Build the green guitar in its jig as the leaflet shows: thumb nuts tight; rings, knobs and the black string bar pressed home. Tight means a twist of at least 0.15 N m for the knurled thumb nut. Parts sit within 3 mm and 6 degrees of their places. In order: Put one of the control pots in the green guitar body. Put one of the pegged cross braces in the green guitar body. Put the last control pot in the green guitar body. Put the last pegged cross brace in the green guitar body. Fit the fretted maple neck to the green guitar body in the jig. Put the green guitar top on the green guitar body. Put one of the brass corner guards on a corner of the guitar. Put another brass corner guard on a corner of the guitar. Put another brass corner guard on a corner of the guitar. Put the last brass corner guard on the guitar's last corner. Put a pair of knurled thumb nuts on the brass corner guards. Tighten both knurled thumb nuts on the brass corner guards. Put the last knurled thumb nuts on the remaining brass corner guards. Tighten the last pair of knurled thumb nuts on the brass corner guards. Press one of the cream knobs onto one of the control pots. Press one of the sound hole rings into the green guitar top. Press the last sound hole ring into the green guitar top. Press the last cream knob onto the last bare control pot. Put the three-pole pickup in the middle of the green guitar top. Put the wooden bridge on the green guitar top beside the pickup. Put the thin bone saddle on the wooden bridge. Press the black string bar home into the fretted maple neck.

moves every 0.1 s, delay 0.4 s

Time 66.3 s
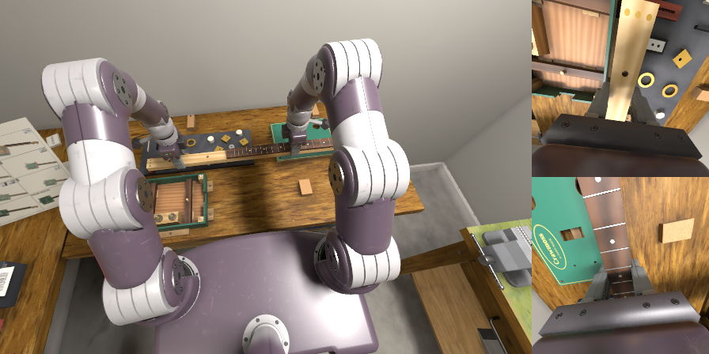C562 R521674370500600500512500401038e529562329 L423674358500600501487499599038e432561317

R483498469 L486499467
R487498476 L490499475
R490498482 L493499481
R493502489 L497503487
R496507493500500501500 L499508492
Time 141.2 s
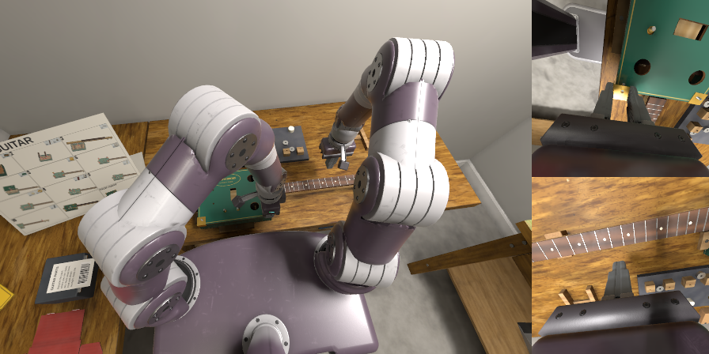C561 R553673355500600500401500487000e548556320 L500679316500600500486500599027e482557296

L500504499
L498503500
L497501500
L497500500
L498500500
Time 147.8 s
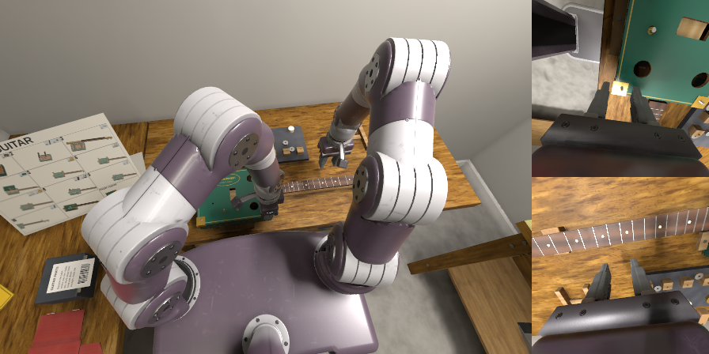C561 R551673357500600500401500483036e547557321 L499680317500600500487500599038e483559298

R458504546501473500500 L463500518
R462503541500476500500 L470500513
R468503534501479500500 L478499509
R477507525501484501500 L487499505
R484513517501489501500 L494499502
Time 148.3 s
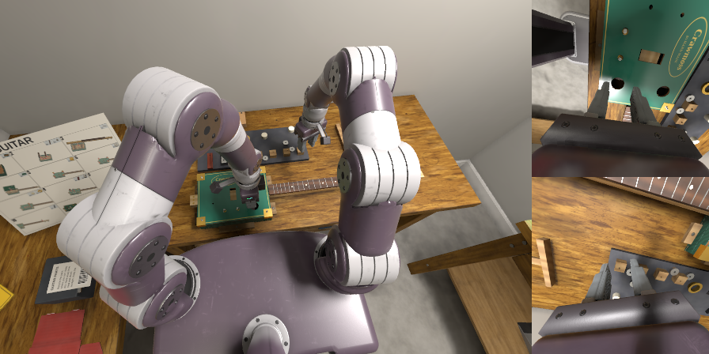C561 R532675379501600500417500444036e537566331 L484673325500600500486500599038e471553299

R491518510501494501500 L498500500
R496519505501497500500
R499513501
hold
hold
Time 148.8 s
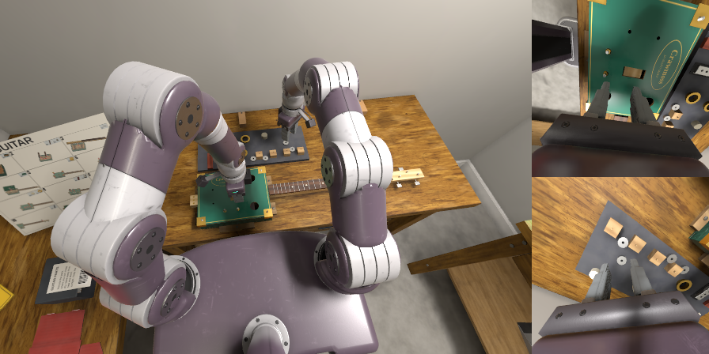C561 R519680393501600499437500422036e529579339 L476673328500600500486500599038e465553301

hold
hold
hold
hold
R498505498
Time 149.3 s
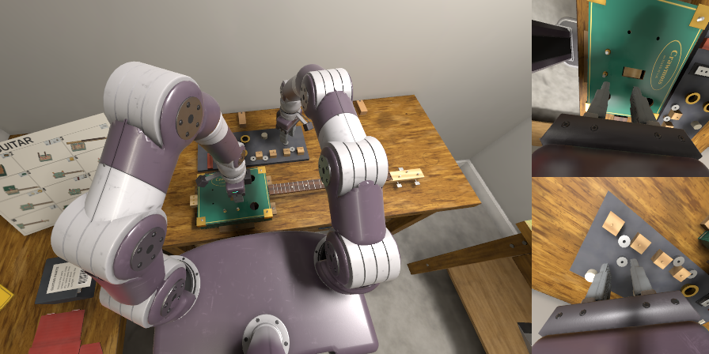C561 R519684394501600500438500421036e528583341 L476673328500600500486500599038e465553302

R497511497
R498513497
R499512498
R500511499
R500509499
R500505499
hold
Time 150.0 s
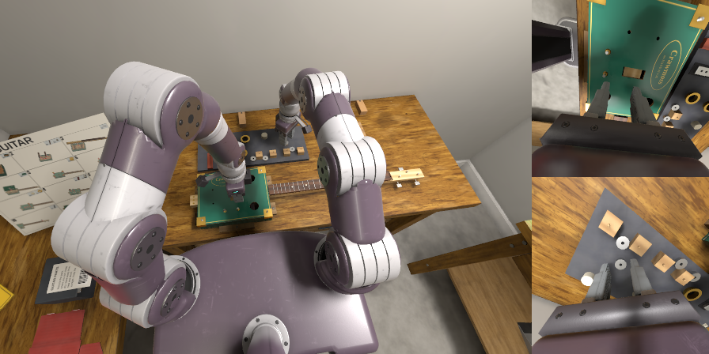C561 R518688393501600500438500421036e527586342 L476673329500600500486500599038e465553302

hold
hold
R499499499500500501464
hold
R500499499
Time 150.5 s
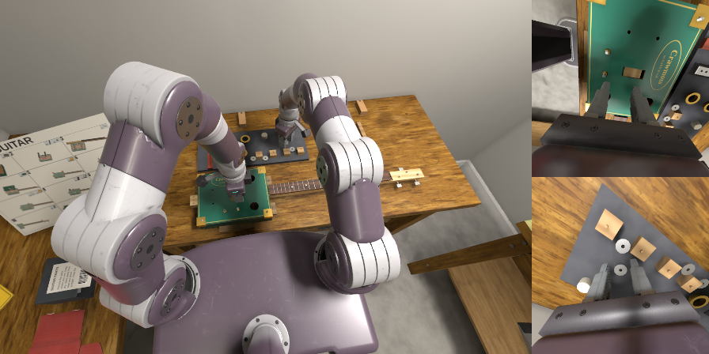C561 R518692393501600500438500421036e527589342 L476673328500600500486500599038e465553302

hold
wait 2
R500492499
R500482499
R500465498500498500500
R502452495500495500500
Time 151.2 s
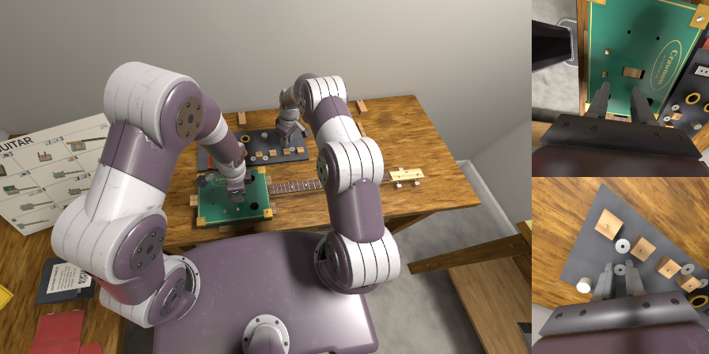C561 R518692393500600500438500421021e528589342 L476673328500600500486500599038e465553302

R505456489500487499500
R509470481500479499500
R514485474499469500500
R517494469499463500500 L500499500500500500497
R518498466499459500500 L500499503500499500500
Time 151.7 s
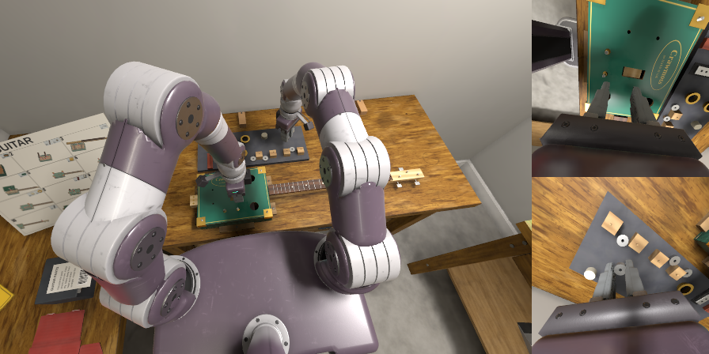C562 R518680392499600501441500419021e528579339 L476673328500600500486500599038e465553301

R518499465499458499500 L501500507500497500500
R518499464499458499500 L503501517500494500500
R518499464499458500500 L505502530500490500500
R519499465500458500500 L507502544501485500500
R518499466500459500500 L509503553501482500500
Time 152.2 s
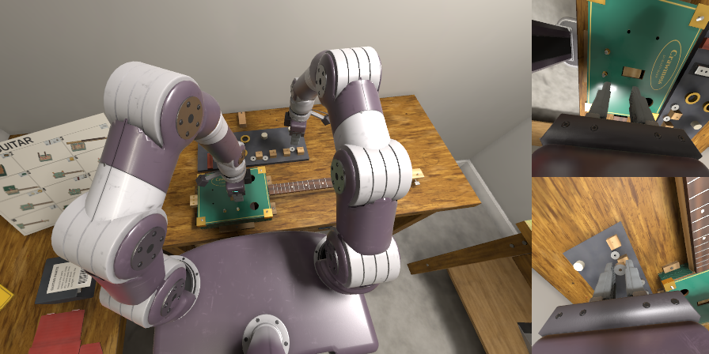C561 R525672380500600501492501400021e532566331 L476673329500600500486500599035e465553302

R518499466499460500500 L509504556501482500500
R516499468499462499500 L508504554501482500500
R514498471500466499500 L507503547501484500500
R512498475500472500500 L506502539501487500500
R509499482499479500500 L505505528501490500500
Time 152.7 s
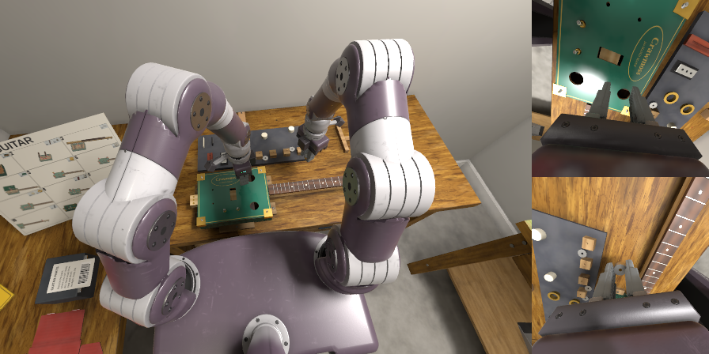C561 R535672362500600501562501422021e538558323 L479674347500600500466500594035e466560311

R506499487499485500500 L503509520501493499500
R503499492500491500500 L501513511501496499500
R501499496500496500500 L500513505
L500508501
L500502500501500500500
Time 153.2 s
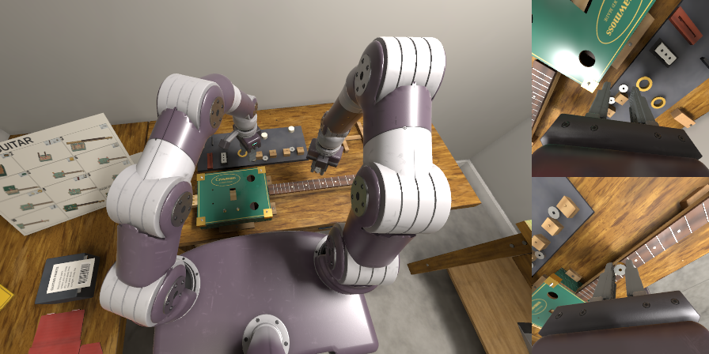C561 R542672349500600501594500467021e542553316 L483676370500600499443501582035e468573322

hold
hold
hold
hold
hold
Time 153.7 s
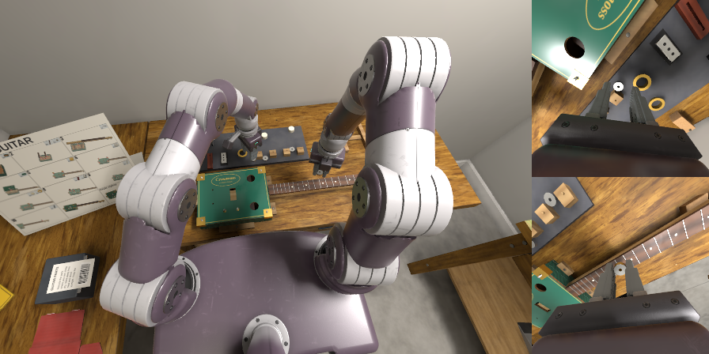C561 R543672347500600500597500475021e542553315 L484681373500600499440501580035e468578324

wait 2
L502508499500500500494
L504517500
L503519500
L500516500
L499514499
L499513498
